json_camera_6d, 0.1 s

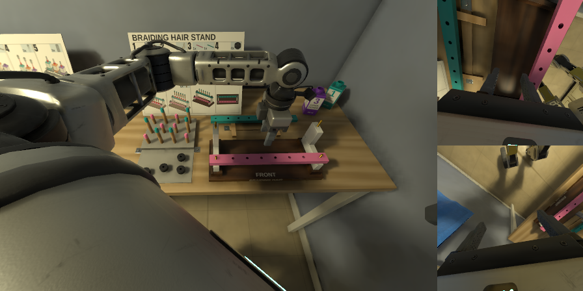R 303 107 168, 0 61 79, -80 -48 36, 110. L 147 -32 509, 0 61 79, 1 79 -61, 46. Base. Head 37 53. Camera 490, 0 -61 -79
{"right": {"position": [0.303, 0.107, 0.168], "rotation": [-0.602, 0.635, -0.485, -0.799, -0.479, 0.365], "gripper": 0.110}, "left": {"position": [0.147, -0.032, 0.509], "rotation": [1.000, -0.009, 0.011, 0.013, 0.793, -0.609], "gripper": 0.046}, "base": [0.000, 0.000, 0.000], "head": [0.645, 0.918]}

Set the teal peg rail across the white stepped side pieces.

{"right": {"position": [0.303, 0.107, 0.168], "rotation": [-0.602, 0.634, -0.485, -0.799, -0.479, 0.365], "gripper": 0.110}, "left": {"position": [0.146, -0.064, 0.554], "rotation": [1.000, -0.009, 0.010, 0.013, 0.793, -0.608], "gripper": 0.046}, "base": [0.000, 0.000, 0.000], "head": [0.645, 0.918]}
